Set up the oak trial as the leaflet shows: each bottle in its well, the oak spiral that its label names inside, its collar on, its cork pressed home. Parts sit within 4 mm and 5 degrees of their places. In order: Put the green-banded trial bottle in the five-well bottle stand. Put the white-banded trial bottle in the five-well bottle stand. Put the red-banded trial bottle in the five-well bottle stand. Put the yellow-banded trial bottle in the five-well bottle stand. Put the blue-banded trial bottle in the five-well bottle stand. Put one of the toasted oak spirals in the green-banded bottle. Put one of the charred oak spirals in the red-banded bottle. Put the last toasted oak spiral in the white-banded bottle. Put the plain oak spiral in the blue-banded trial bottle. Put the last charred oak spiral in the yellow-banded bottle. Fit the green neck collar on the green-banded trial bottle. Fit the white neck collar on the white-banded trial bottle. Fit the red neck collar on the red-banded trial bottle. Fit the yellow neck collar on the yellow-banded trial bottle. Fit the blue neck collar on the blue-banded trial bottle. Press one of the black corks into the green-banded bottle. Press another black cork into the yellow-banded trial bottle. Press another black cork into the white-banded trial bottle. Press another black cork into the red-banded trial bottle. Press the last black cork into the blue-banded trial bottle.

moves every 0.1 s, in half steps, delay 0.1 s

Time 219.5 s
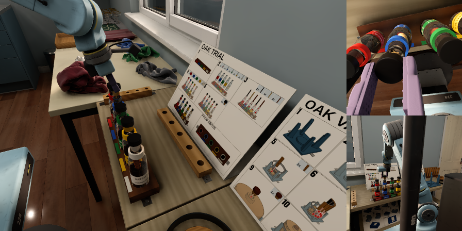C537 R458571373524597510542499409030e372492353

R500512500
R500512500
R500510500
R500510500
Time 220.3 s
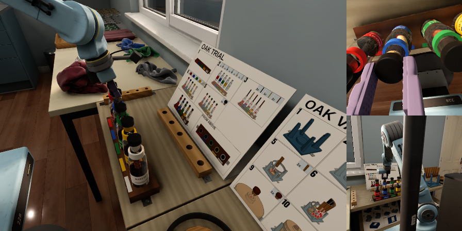C537 R458576373524597510542499409030e373493354

R500510500
R500510500
R500512500
R500516500
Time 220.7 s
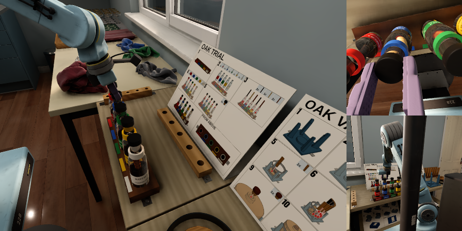C537 R458578373524597510542499409030e374493355

R500500500
hold
hold
hold
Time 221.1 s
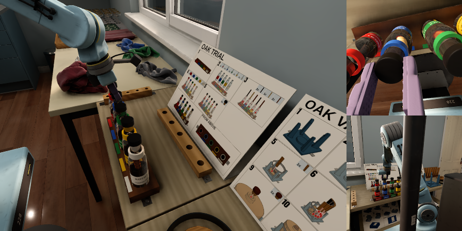C537 R458578373524597510542499409030e374493355

hold
hold
R500496500
R500492500
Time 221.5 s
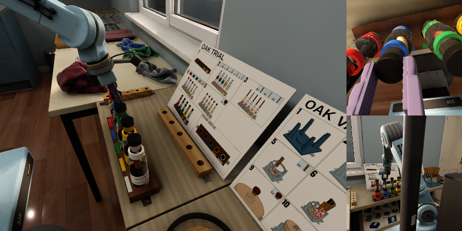C537 R458578373524597510542499409030e374493355

hold
hold
R500498500
hold
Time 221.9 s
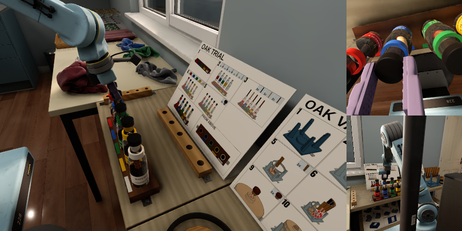C537 R458577373524597510542499409030e373493355

hold
R500500500
R500502500500500500512
R500502500
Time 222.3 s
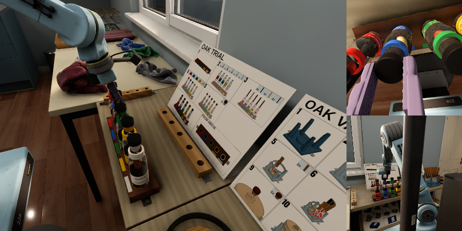C537 R458577373524597510542499409030e373493355

hold
hold
hold
hold
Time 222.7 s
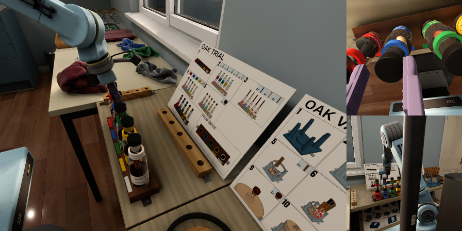C537 R458577373524597510542499409042e374493355

R500476497
R498450494
R485430489
R471422486500500500530
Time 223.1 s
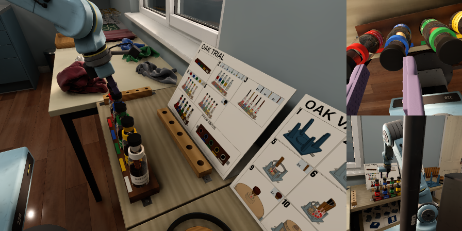C537 R457568372524597510542499409042e370490350

R465440485e468474437
R469468488e477480443
R472482488e481486452
R469484488e480488455
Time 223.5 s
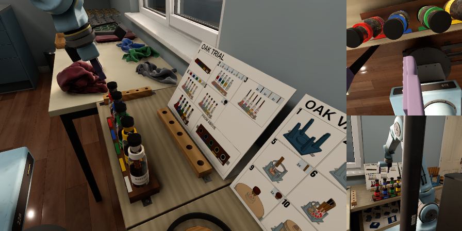C537 R451559369524597510543499410069e365486340

R469486488e477490465
R469486488e467496484
R465484485e453504506
R461482483e442508522
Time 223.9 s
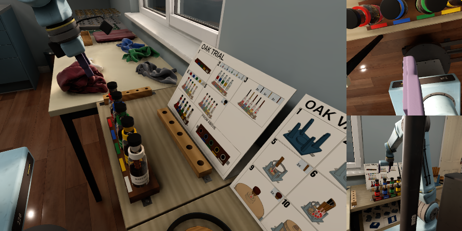C537 R444556366524597510542499409072e360484332

R461482483e440512530
R461482483e441516532
R458480483e441516524
R458482483e448514513
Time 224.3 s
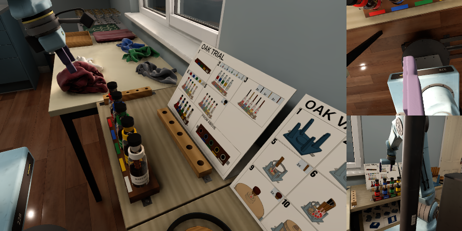C537 R434551362524596511543499410072e343488339

R475490488e468508503
Re490502500
hold
hold
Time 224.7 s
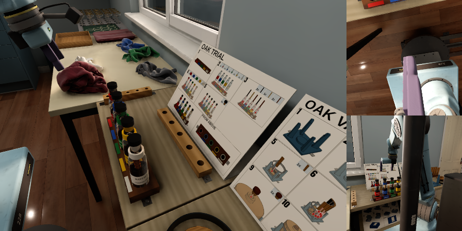C537 R431549361524596511543499409072e339489339

R500500500
hold
hold
hold
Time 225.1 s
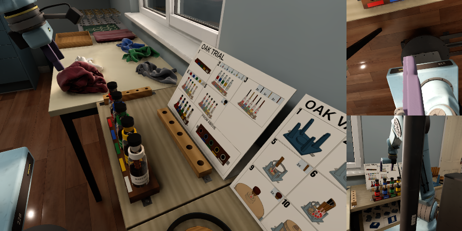C537 R431549361524597510542499409072e340489339

hold
hold
hold
hold
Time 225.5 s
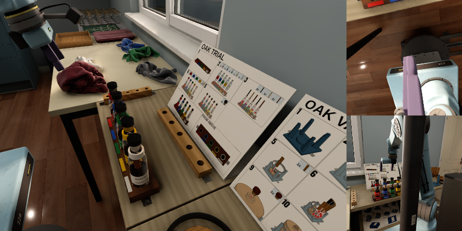C537 R431549361524597510542499409072e340489339

hold
hold
hold
hold
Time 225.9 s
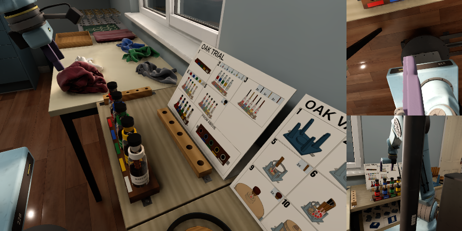C537 R431549361524597510542499409072e340489339

done
